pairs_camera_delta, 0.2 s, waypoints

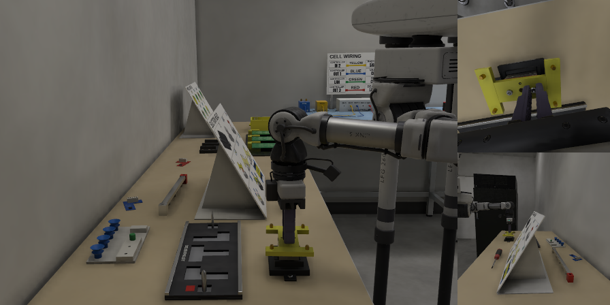R 120 166 928, 2 98 20, 1 20 -98, 10. Base. Camera 436, -2 -98 -21

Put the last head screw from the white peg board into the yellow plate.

position x=+0 y=+1 z=+0 rotation rx=+0.3 ry=+10.3 rz=+2.2 grip=+15 | base forward=+0 left=+0 turn_left=+0.0
